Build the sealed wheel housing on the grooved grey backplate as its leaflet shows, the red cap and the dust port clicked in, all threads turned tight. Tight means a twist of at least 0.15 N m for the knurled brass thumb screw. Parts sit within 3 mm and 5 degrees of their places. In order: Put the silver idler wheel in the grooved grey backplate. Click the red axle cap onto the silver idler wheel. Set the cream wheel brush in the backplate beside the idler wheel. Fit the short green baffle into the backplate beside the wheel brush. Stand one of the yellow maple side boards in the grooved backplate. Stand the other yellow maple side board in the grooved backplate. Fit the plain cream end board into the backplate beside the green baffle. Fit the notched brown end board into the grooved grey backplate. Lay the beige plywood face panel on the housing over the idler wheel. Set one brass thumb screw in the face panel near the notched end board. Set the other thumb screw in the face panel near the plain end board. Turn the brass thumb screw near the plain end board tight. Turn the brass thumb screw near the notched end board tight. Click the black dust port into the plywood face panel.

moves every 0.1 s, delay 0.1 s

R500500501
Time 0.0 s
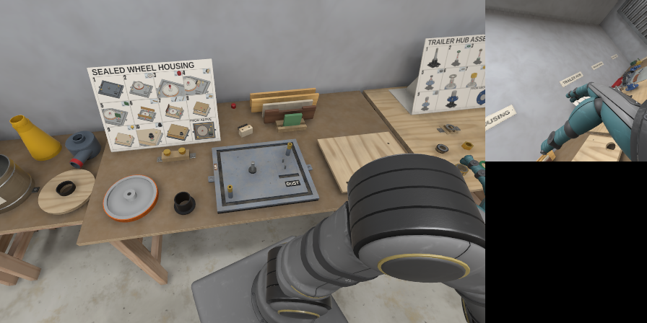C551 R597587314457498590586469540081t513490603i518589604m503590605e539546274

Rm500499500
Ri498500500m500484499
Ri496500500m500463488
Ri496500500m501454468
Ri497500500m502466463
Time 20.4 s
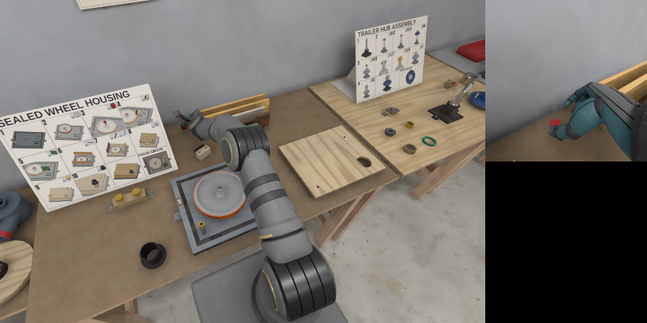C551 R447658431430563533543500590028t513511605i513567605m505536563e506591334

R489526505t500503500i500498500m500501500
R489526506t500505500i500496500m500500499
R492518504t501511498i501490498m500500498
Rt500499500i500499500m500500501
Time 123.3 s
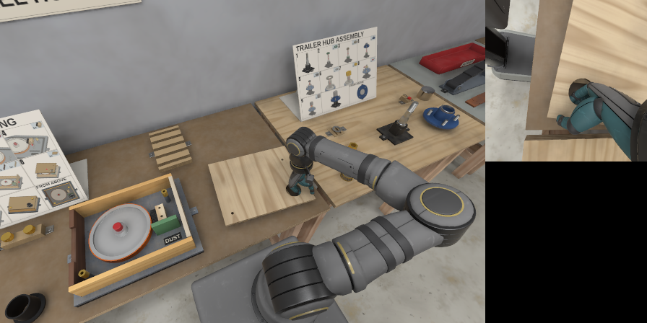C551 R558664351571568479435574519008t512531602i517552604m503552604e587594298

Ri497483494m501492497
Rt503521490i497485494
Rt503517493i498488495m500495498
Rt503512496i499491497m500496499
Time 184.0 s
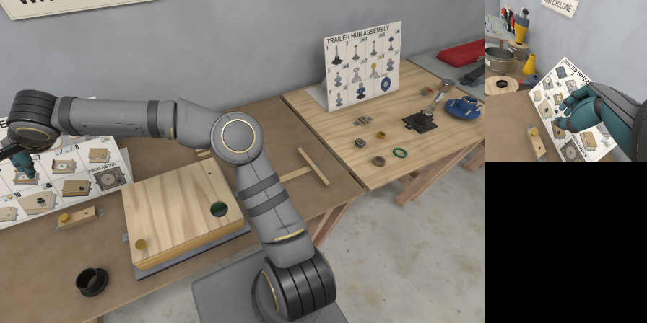C551 R386605327475595480418491557013t513526605i517553605m503553605e498577323

R468593500515490485500
R478580496514491487500
R485562494512492489500
R492543495509494492500
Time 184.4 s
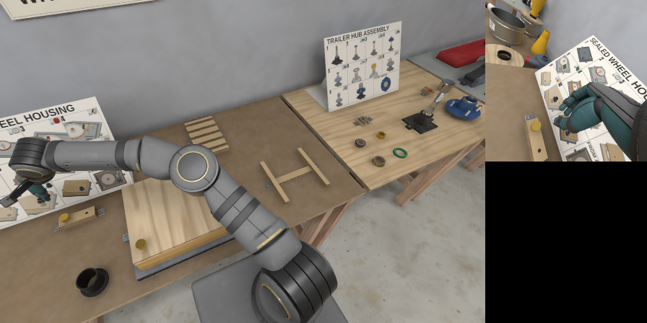C551 R375635328493599492412497547013t513526605i517553605m503553605e481592317

R496524497
R499511499
hold
hold
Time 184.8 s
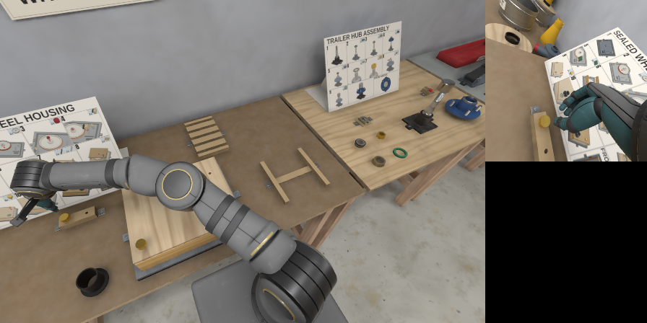C551 R372646327500600500410500543013t513526605i517553605m503553605e476597313

hold
R501500500t500499500
R501507500t500494500i500506500m500506500
R501514500t500488500i500512500m500512500
R501520500t500488500i500512500m500512500
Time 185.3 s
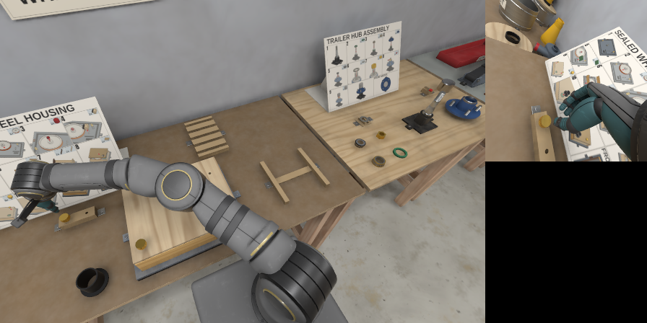C551 R372647327500600500409500543016t513525605i517554605m503554605e476597313

R501520500501500500500
R501515500
hold
hold
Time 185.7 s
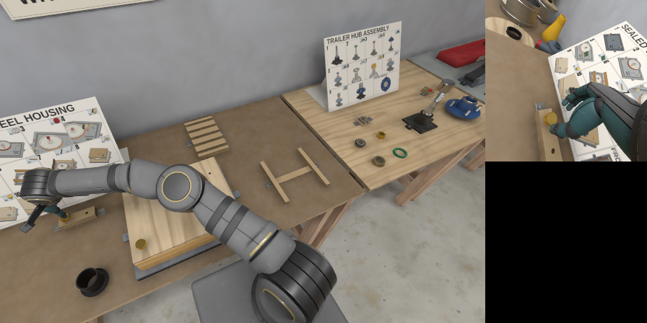C551 R372653327500600500410500543039t513514605i517566605m503566606e476599313

hold
hold
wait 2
R501507501t500502500m500499500
R500515501t500509499i500495500m500497499
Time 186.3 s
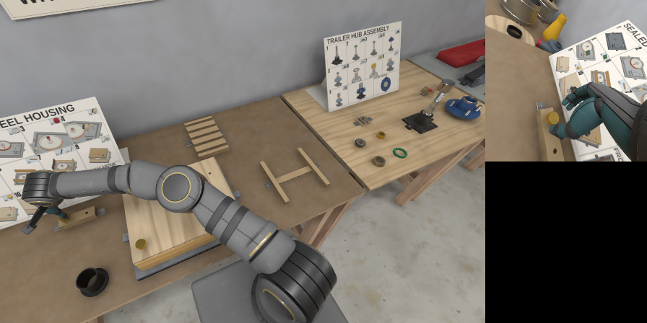C551 R372654327500600501409500543040t513513605i517566605m503566606e476599313

R500521501t500503500i500498500m500497500
R500521501t500505500i500497500m500497500
R501515500t500498500
hold
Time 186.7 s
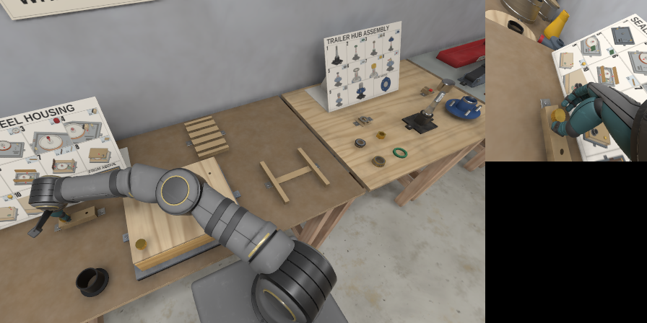C551 R372660327500600501410500543031t513519604i517563605m503562605e475602313

hold
hold
hold
Rt500502500i500498500m500497500
Rt500508500i500492500m500495500
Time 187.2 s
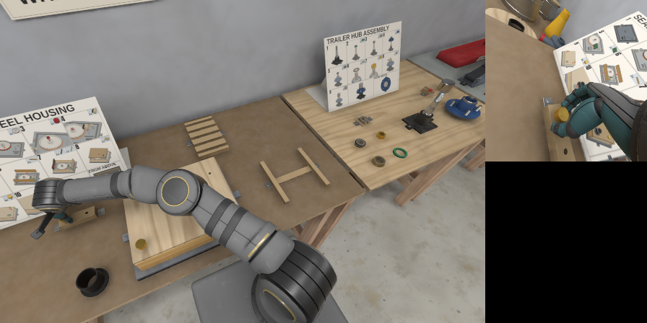C551 R372661327500600501409500543033t513516604i517562605m503562605e475602313

Rt500510500i500491500m500495500
Rt500504500i500496500m500495500
Rt500498500i500501500m500495500
Rt500505499i500496499m500499500
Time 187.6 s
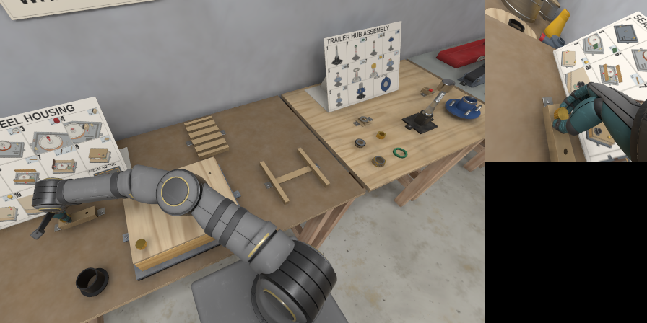C551 R372661327500600501409500543021t513522605i518556606m503555605e475602313

Rt501512497i500492498m500499499
Rt501515496i500490497m500498498
R501498501t501513496
R501489501t502513496i499489497m500496498
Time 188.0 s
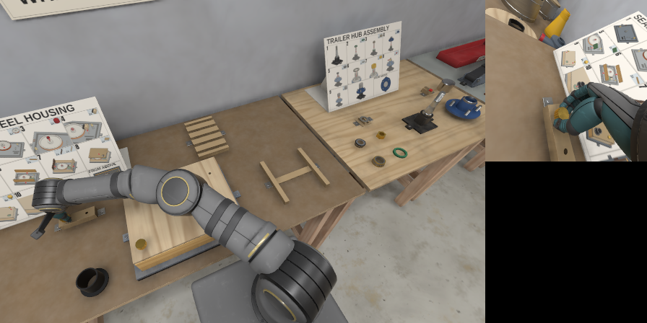C551 R372661327500600501409500543018t512524604i518555605m503555605e475602313

R502477501500499500500
R505465502500494500500m501496499e508487507
R511459503499488500500e516485515
R523459507499482500500t501514496
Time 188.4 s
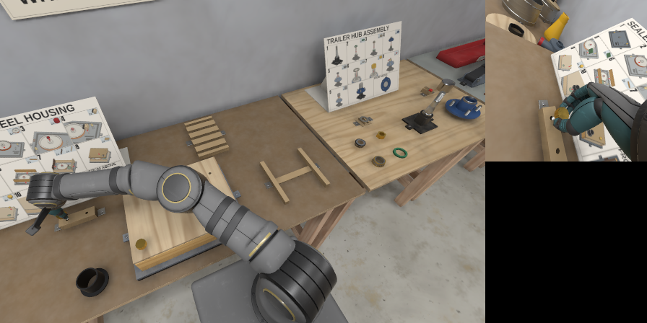C551 R373655327500600501408500540018t513524604i518555605m503554604e476600314

R534462510500478500500t501515496i500488497
R545469514500476500500
R553474516500475500500
R559480518499474500500e558494537
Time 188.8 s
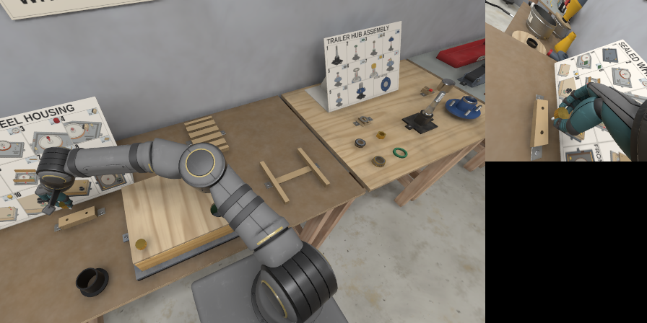C551 R383644331500600501402500519018t512524604i519555606m504554605e485594323

R564484519499474500500e561503535
R568487520499474500500e562508531
R571490521500474500500e562512526
R572491522500474500500e560514520
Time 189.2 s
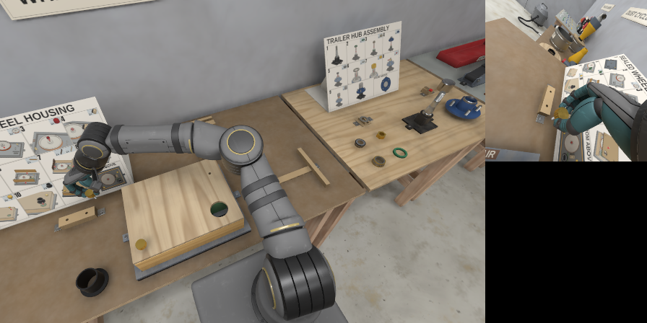C551 R402639336500600500400500492018t512524604i519555606m504554605e504593334

R572492521500474500500e557516515
R572493521499474500500t503515496i498488496e554517510
R572493521499474499500e549517506
R573494522499474499500e544515503
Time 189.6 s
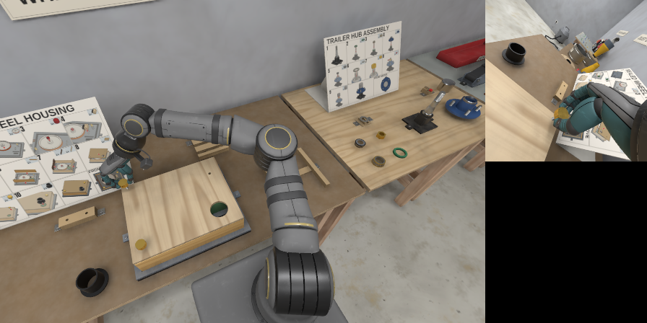C551 R423637343499600501406499465018t513524604i518555606m504554605e522598339

R573493522499474499500e541515500
R572494522499474499500e537513498
R571495521499474499500e532511497
R570496521500474499500e529511496
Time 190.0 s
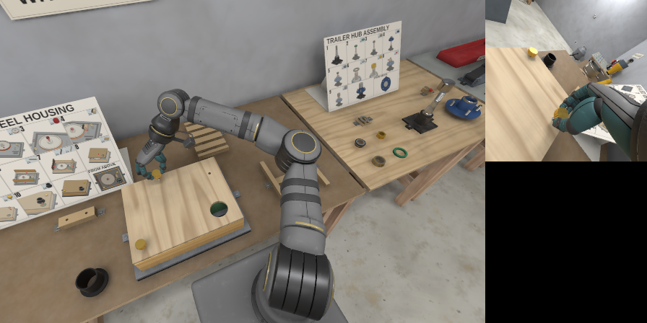C551 R445634350499600500419500441018t514524604i517555606m504554605e535602340

R568498520500474500500
R565501519500474500500
R561506518499475499500
R550512515499476499500
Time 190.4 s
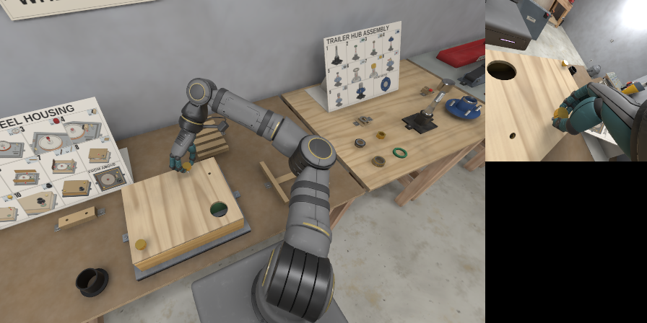C551 R466634356499600501438500421018t514524605i517555606m504554605e544605339

R538517511499479499500
R523515507
R512510504500492499500t501516495i500488496m500498499
hold
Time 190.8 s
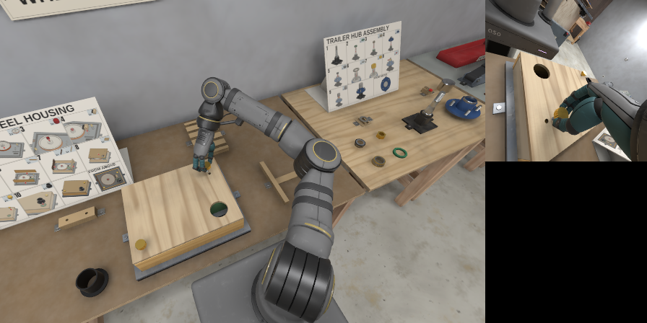C551 R477638359499600500456500410018t514524605i517555606m504554605e547607338

hold
Rt501513496i500490497m500498500
Rt501510497i499491497m500499500
hold
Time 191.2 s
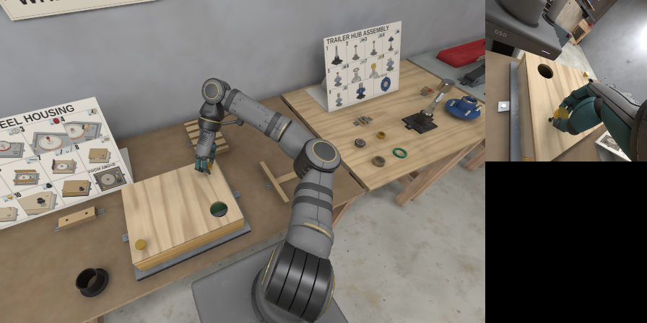C551 R478639360500600500458500409018t513524604i518555606m503554605e547607338

Ri499491497
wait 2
R500501500
R500503500
R500505500
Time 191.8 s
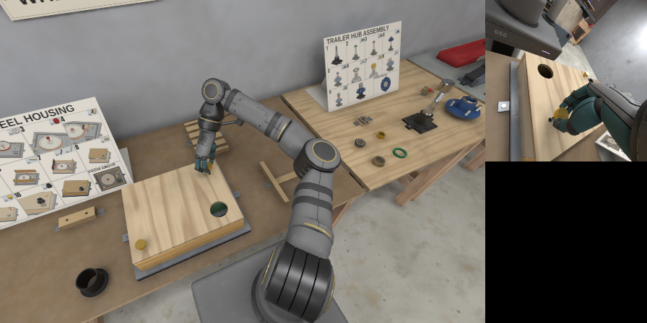C551 R478639360500600500458500409018t513524604i518555605m503555605e547607338

R500506500
R500507500
R500507500
R500508500
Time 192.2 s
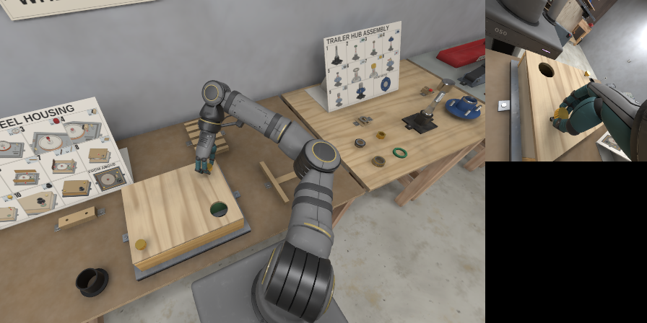C551 R478641360500600500458500409018t513524604i518555605m503555605e547608338

R500508500
R500507500
R500506500
R500504500
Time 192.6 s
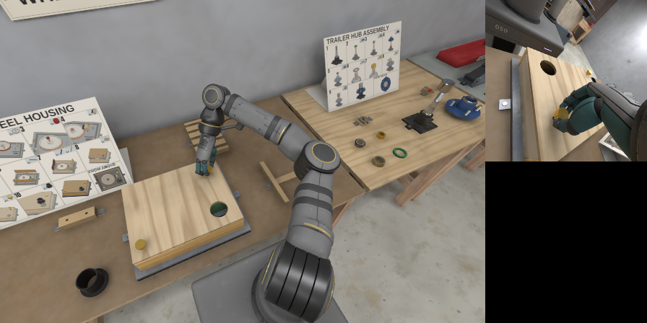C551 R478644360500600500458500409018t513524604i518555605m503555605e547609338

R500503500m500497499
Rm500498499
R500501500t501513496i500491497m500498499
Rt501515496i499490497m500497499
Rt501516495i499489497
hold
R500501500500501500500t502518494i499488496m500496499
R500501500500507500500t503525490i499483493m501494497
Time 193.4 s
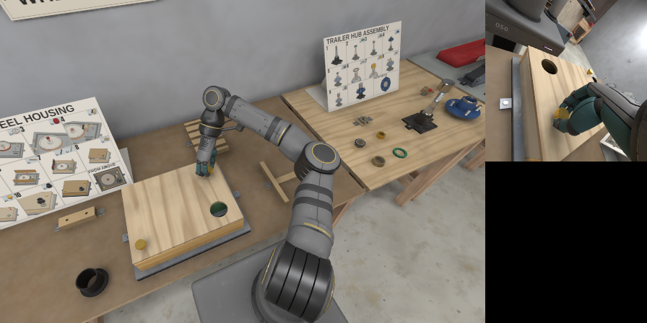C551 R478645360500600500458500409018t513523604i518554605m503554605e548610338

R500501500500516500500t503526490
R500501500500535500500i499482493m501493497
R500501500500554500500t503526490m500493498e547499478
R500500501500568500500i500482493
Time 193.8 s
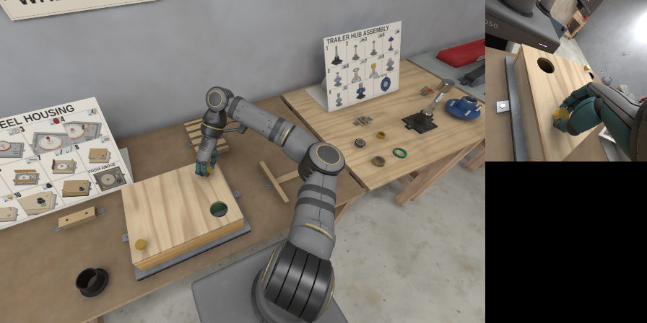C551 R478645360500600500446500416017t513524604i517554605m504553604e551609337

R500500501500576501500e556486464
R500500501500578501500
R500500501500579501500e540457460
R501501501500576502500
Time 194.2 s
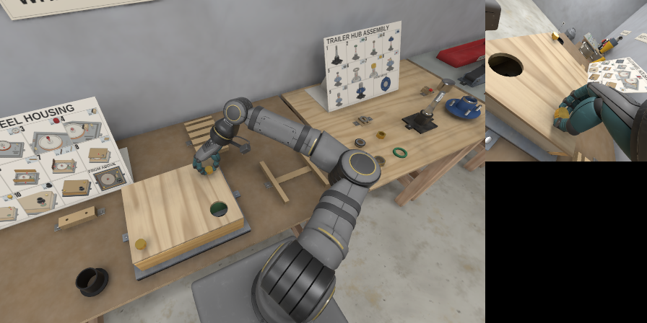C551 R478644360501600501403502475016t513524604i519554605m503553605e568606327

R501501501500573502500
R501501501500570502500e486422472
R501501500500568502500t502524490i498483493
R501501500500569501500e458441491
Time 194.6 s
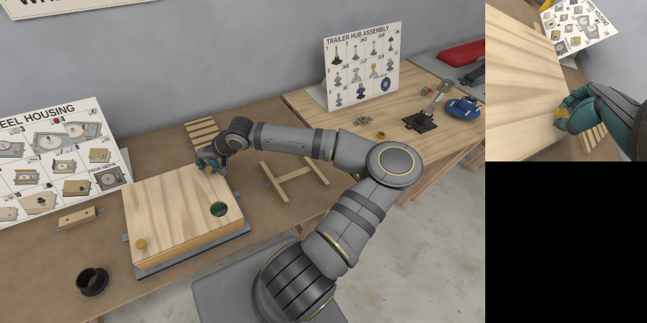C551 R478645360501600500415501552016t513525604i519554605m503554605e572585317

R501501500501572501500
R501501501501575500500
R502500501502578500500t502524490i498480493e432474517
R502500501502579500500
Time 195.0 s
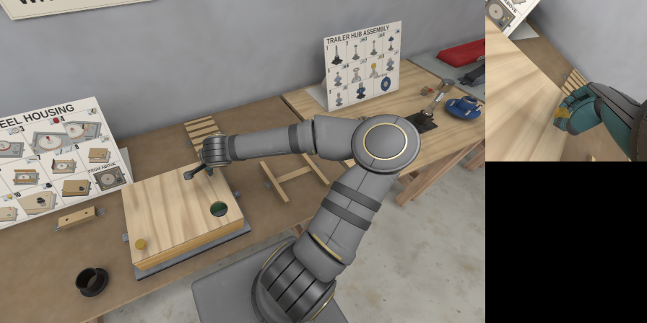C551 R478644360500600498472502596016t513525604i518555605m503554605e558568316

R502500501502579499500e433499525
R502500500501571499500
R502500499501549499500
Rt501524491i500483493m501495498
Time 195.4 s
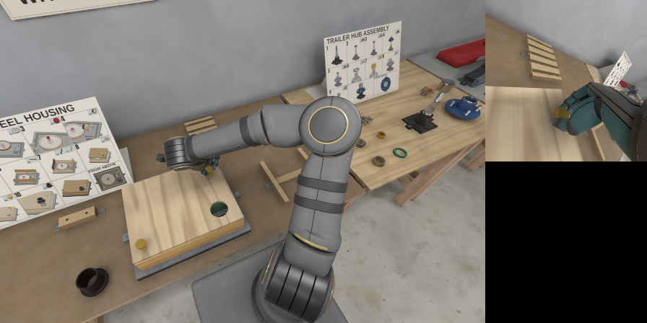C551 R478645360499600499551501586017t514524604i516554605m503553605e538566322

R502500499500511499500t500523492i501483494
Rt500522492i501484494
hold
Rt500521492m500495498
